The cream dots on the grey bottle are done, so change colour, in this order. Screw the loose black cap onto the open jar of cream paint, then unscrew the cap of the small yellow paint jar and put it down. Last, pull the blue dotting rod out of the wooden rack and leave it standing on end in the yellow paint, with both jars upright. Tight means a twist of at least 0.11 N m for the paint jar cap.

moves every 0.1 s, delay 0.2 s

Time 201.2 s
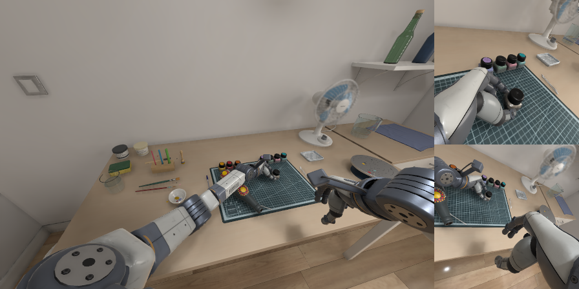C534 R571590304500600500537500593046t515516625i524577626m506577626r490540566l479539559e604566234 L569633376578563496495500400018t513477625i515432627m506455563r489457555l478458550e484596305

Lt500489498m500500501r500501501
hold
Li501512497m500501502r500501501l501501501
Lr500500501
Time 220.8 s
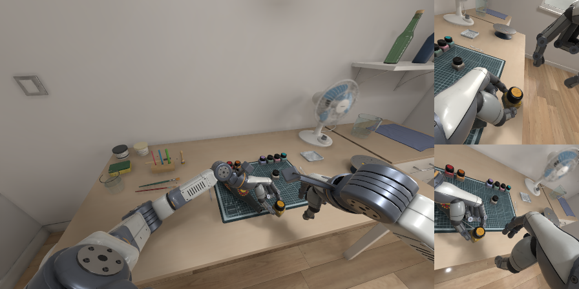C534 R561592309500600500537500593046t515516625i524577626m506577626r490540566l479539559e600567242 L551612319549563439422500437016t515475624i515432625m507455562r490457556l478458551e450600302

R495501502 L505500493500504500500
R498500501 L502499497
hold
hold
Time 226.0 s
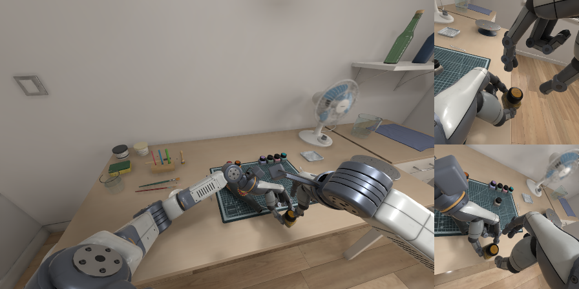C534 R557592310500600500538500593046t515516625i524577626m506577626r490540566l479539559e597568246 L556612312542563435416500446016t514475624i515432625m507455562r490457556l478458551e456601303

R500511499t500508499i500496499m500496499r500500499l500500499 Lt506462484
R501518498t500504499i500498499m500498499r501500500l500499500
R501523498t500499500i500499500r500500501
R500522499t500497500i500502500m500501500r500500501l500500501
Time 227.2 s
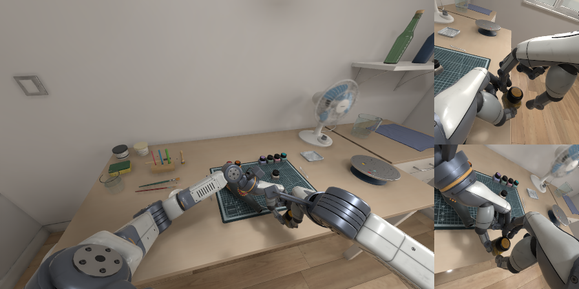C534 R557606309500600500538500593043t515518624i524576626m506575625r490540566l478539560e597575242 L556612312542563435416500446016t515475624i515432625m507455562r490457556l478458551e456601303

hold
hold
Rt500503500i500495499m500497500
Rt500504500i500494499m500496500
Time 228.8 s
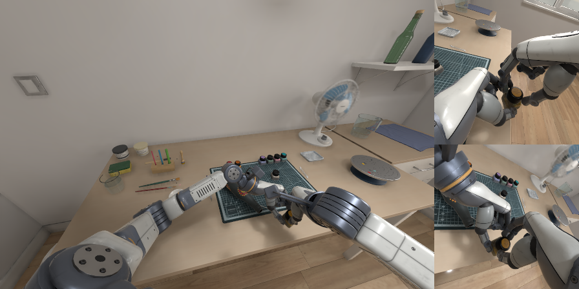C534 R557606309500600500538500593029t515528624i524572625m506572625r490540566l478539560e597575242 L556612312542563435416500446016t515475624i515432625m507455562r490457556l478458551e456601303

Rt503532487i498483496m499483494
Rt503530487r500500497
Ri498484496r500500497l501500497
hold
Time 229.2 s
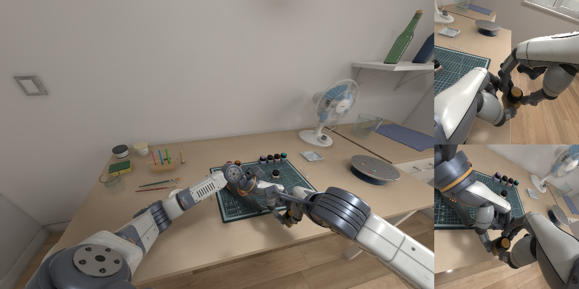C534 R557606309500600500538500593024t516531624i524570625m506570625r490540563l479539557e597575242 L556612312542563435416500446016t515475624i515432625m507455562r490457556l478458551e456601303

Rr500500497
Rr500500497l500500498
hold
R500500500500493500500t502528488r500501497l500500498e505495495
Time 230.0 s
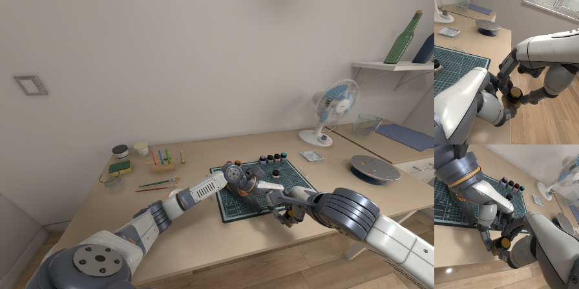C534 R557606309500600500522500598023t518531623i524570625m505569625r490541557l479539552e599573240 L556612312542563435416500445016t515475624i515432625m507455562r490457556l478458551e456601303

R499499500500455500500t495528488i498483495m501487495r500501499e510478491
R498499500500455499500t491528488i499482495r499501499l500501499
R499499499501455499500 L501499501t500459483i506533485
R498500499500455500500t486527488m502490496r499502499l500501499
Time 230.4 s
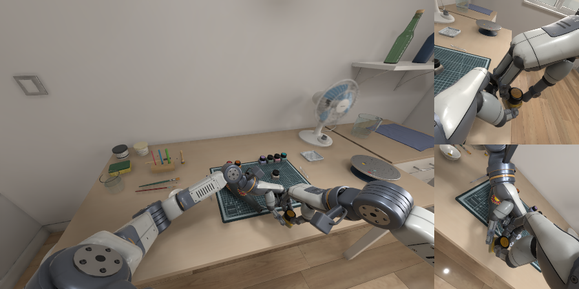C534 R558606309501600499456501590021t526533623i522571625m504565624r490542557l478540552e605568233 L555612312543563435417500445018t518478625i515435624m507455562r490457556l478458551e456601303

R498501499500451499500
R499500500500449499500i498484495m501486494 Lt503459482
R500500500500447499500t501528489m500483494
R500500500500448499500t506527490i497487496m499481493e471490540
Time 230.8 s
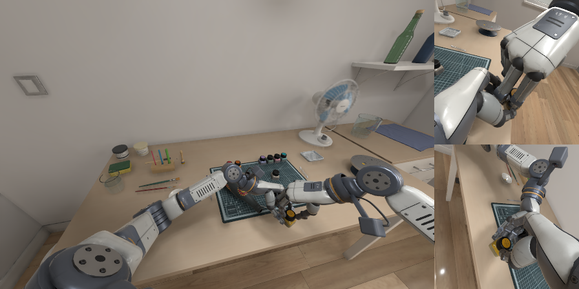C534 R557606309501600500408501540023t510532623i525568625m507571625r489543556l478541551e601567239 L556612313543563435416500445017t513476624i516433625m507455562r490457556l478458551e456601303

R500500500500457499500t510527490 Lt507460483i505535483
R500500500500469499500
R500500499500484499500t510529489
R500500499500495499500
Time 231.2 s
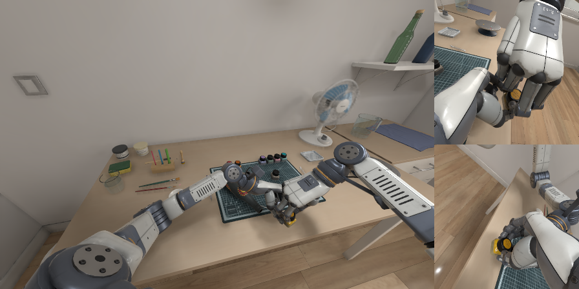C534 R560603308499600500403499474023t508531623i525567625m506571625r489543556l478541551e592563253 L558610311542563434416500447017t512476624i516433625m507455562r490457556l478458551e458599303

hold
Rt508530488m500483493
Lt508460483i505535484
hold
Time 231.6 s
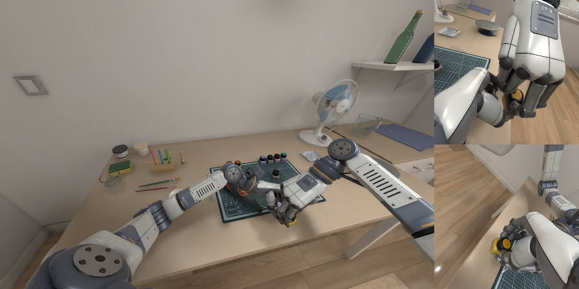C534 R557605309500600500407500464023t510530623i525567625m506570625r489543556l478541551e587563258 L556612312542563435416500446017t512476624i516433625m507455562r490457556l478458551e456601303

Rt509530488
hold
hold
hold
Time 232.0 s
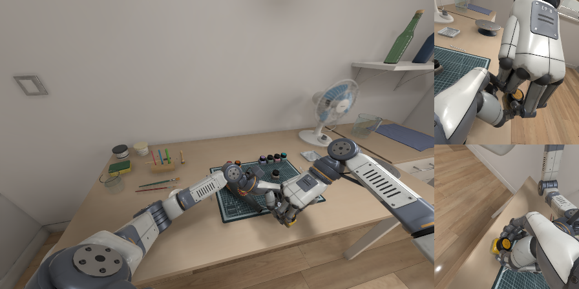C534 R557605309500600500407500464023t512530624i525567625m506570625r489543556l478541551e587563258 L556612312542563435416500446017t513476624i516433625m507455562r490457556l478458551e456601303

Lt508460483
hold
hold
Rt506531487i497487496m499485494
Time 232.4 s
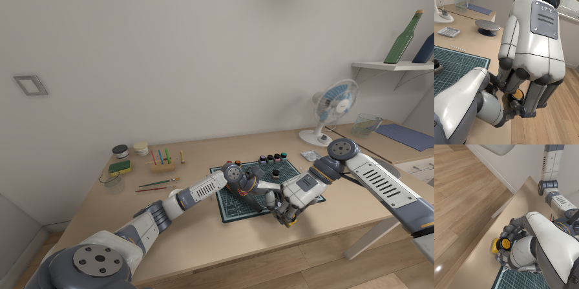C534 R557605309500600500407500464024t514530624i524567625m506569625r489543556l478541551e587563258 L556612312542563435416500446017t514476624i516433625m507455562r490457556l478458551e456601303

Lt508459482
hold
hold
hold
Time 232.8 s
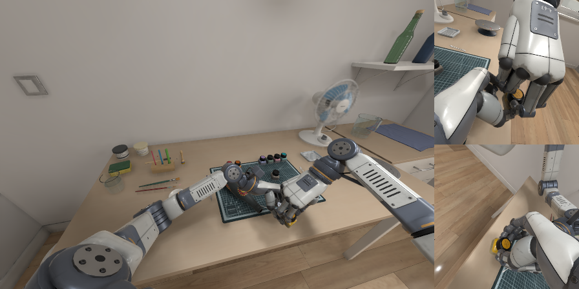C534 R557605309500600500407500464024t515530624i523567625m505569624r489543556l478541551e587563258 L556612312542563435416500446017t514476624i516433625m507455562r490457556l478458551e456601303

Rt504526490i498489497m501489496
Rt501510497i499496499m500496499
Rt500499500i500501500m500501500
Rt500497500i500503500m499503500
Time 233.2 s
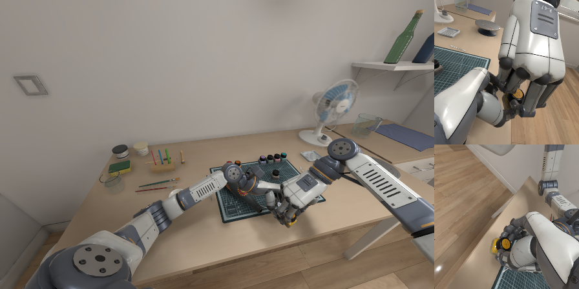C534 R557605309500600500407500464024t516529624i523568625m506569624r489543556l478541551e587563258 L556612312542563435416500446017t515476624i516433625m507455562r490457556l478458551e456601303

Rt500496500i500505500m500505500
Rt500491500i500508500m500508500r500499502l500499501
Rt500491500i500504500m501504500r500498506l501498505
Rt500493500m501501501r500498504l501499504
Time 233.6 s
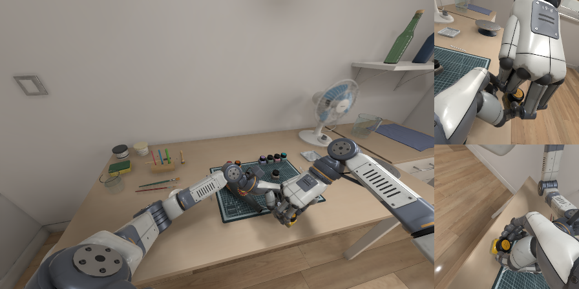C534 R557605309500600500407500464033t515524624i523572625m505572625r489543556l478541551e587563258 L556612313542563435416500446017t516476624i516433625m507455562r490457556l478458551e456601303

Rt500499500m501500501r500498507l501499506
hold
R500501500500501500500m501501501r500499505l500499504
R500501500500508500500l500500502
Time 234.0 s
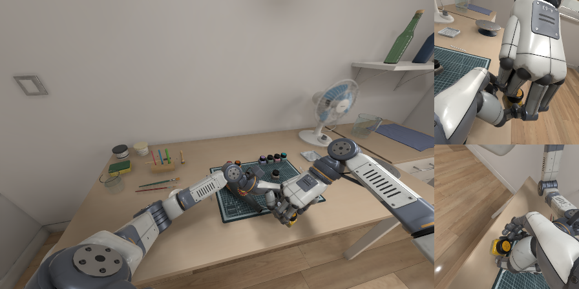C534 R557605309500600500407500464042t515517624i523575625m506574625r490541562l479540556e587563258 L556612313542563435416500446017t517476624i516433625m507455562r490457556l478458551e456601303

R500500500500518500500
R500500500500533500500e523505476
R500500501500545501500m499502500 Lt506461483
R500500500500550502500
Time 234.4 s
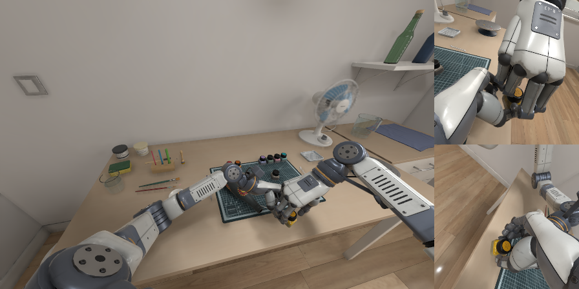C534 R560603308501600500401501484041t515519624i523575625m507574626r490540566l478539559e592563253 L558610311542563434416500447017t516476624i516433625m507455562r490457556l478458551e458599303

R500500500500551502500
R499499500500549501500e519496467
R499499500500545501500
R498499499500544502500i501501501m500499500e507501484
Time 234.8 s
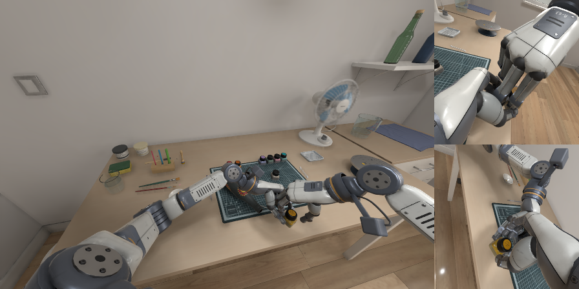C534 R560604308501600500417501556041t515519624i523574625m506576625r490540566l478539559e603565237 L558610311542563434415500447017t518476624i515433625m507455562r490457556l478458551e458599303

R498500499500544502500e499518493
R500500500500546501500e493522503 Lt501460483
R500500501500548501500
R500500501500547501500
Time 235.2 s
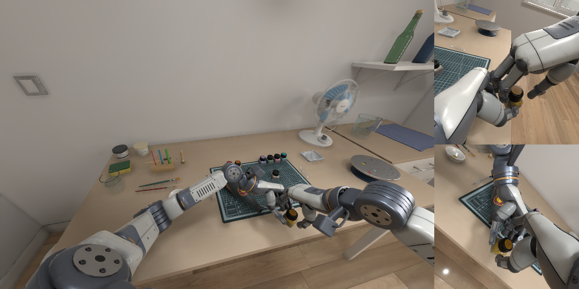C534 R557606309500600499468501595042t515519624i524575626m506575625r490540566l478539559e604569232 L556612313542563435416500446017t520476624i515433625m507455562r490457556l478458551e456601303

R501500501500539501500
R501500501500529501500
R500500500500515500500
hold
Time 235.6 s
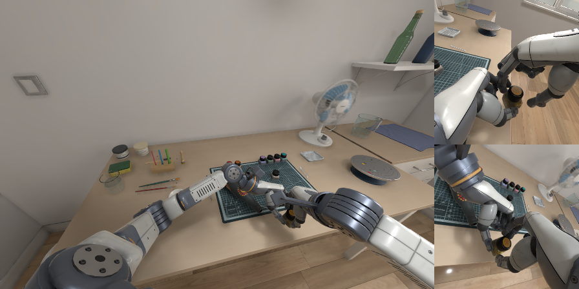C534 R560604308500600500531500595041t515519624i524575626m506575625r490540566l478539559e601571237 L558610311541563434415500447017t519475624i515432625m507455562r490457556l478458551e459599303

Lt501461483i506536483
R500500501499500500500
hold
R500500500
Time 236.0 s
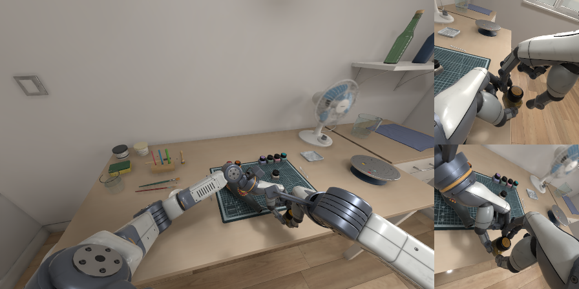C534 R557605309500600500538500593041t515519624i524575626m506575625r490540566l478539559e598574242 L556612313542563435416500446017t517475624i516432625m507455562r490457556l478458551e456601303

hold
hold
hold
hold
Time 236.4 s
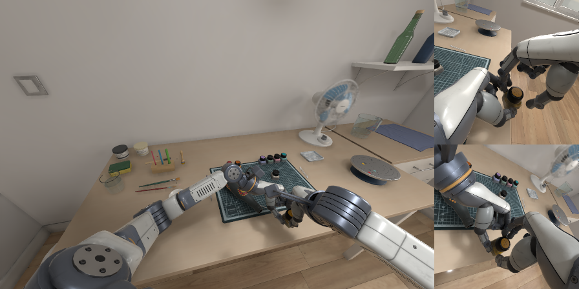C534 R557605309500600500538500593041t515519624i524575626m506575625r490540566l478539559e598574242 L556612313542563435416500446016t515475624i516432625m507455562r490457556l478458551e456601303

Rt500505500i499493500m500495500
hold
Ri500493499m500495500
Rt500504500i500498499m500495500
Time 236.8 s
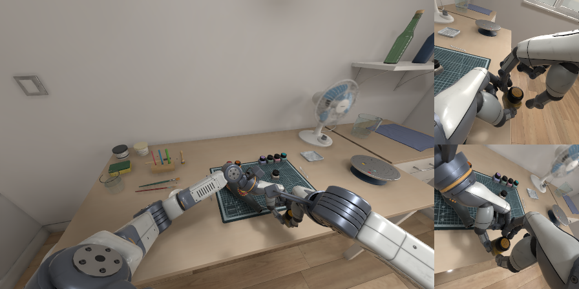C534 R557605309500600500538500593037t515521624i524572626m506573626r490540566l478539559e598574242 L556612313542563435416500446016t515475624i516432625m507455562r490457556l478458551e456601303

Rt500504500m500495500
Rm500494500
Rt500501500m500500499
Rt500507498i500496499m500496498r500500499
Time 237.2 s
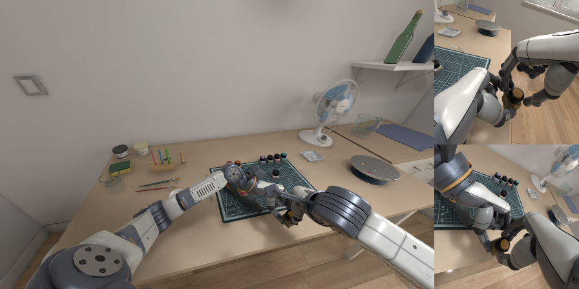C534 R557605309500600500538500593029t515525624i524569625m506568626r490540566l478539559e598574242 L556612312542563435416500446016t514475624i516432625m507455562r490457556l478458551e456601303

Rt501515496i499493498m500492496r500500497l501500498 Lt507461484
Rt502521494i499490498m499488496
Rt501516496i499492499m499490497r500500497l501501497
Rt501512497i499493499m500492498r500500497
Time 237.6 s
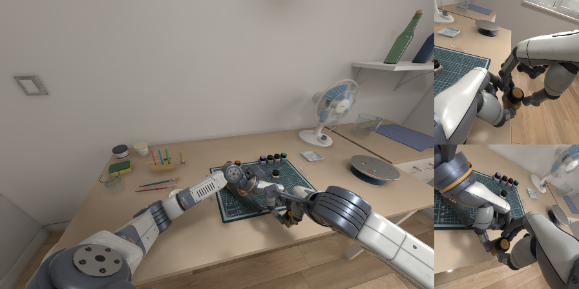C534 R557605309500600500538500593026t515527624i524568625m506568625r490540564l479539558e598574242 L556612312542563435416500446016t514475624i516432625m507455562r490457556l478458551e456601303

Rl501500498
Rm500492497r500500497l500500498
R500500500500497500500l500500498
R500500500500491500500
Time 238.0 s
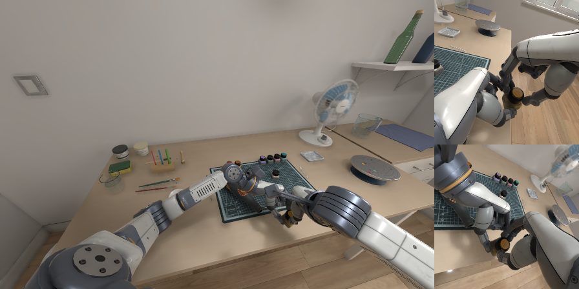C534 R557605309500600500538500593025t516527624i524568625m506567626r490540561l479540555e598574242 L556612313542563435416500446017t515476624i516433625m507455562r490457556l478458551e456601303

R500500499500479499500t500512497r500501497l500501498
R500500499500463499500
R500500499500454499500t500513496l500501498e515490477
R499500500500454500500t500515496i499492498m500491497r500501499l500501498e513481484 Lt507460483
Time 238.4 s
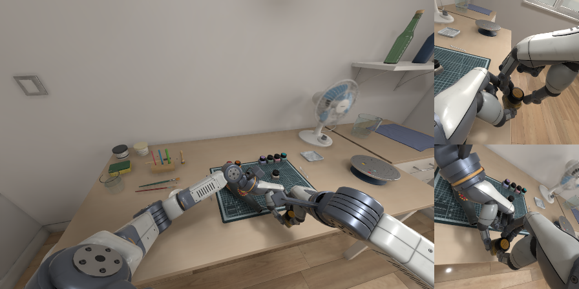C534 R560604308500600499516500599025t516527624i524568625m506567625r490540558l478541553e601571237 L558610311542563434415500447017t515476624i516433625m507455562r490457556l478458551e458599303

R500500500500456500500t501517495i499490497m500490496e509478492
R501500500501458500500t501518494m500489496r500501499
R500500500501458499500r500501499
R500500500500456499500
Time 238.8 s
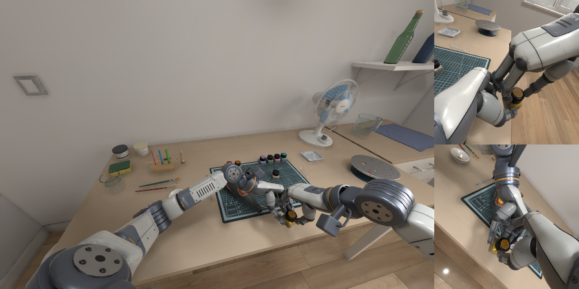C534 R558605309500600499449501586025t515527624i524567625m506567625r490541557l478542551e605566233 L556612312542563435416500446017t516476624i516433625m507455562r490457556l478458551e456601303

R500500500500452499500
R500501500500449499500
R499501500500447499500
R499501500500451499500
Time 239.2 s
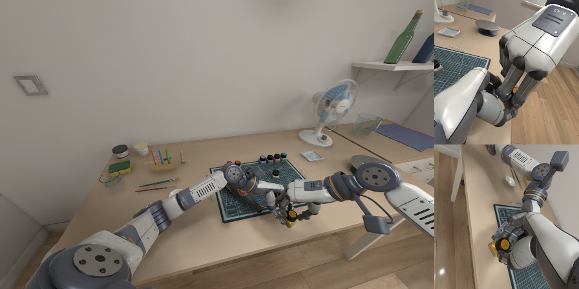C534 R558605309500600500406500533025t515527624i524567625m506566625r490542556l478542551e601567240 L556612312542563435416500446017t517476624i516433625m507455562r490457556l478458551e456601303

R499500499500461499500
R500500499500476499500
R500501500500488499500
R500501500t502520495i499493498m500492497r500501500
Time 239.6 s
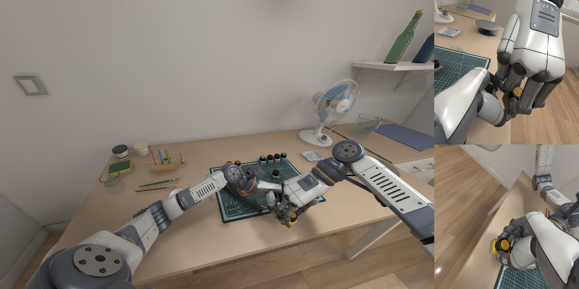C534 R560603308499600500404499471025t515526624i524566625m506566625r490542556l478542551e591562254 L558610311541563434415500447017t517476624i516433625m507455562r490457556l478458551e458599303

hold
hold
hold
hold
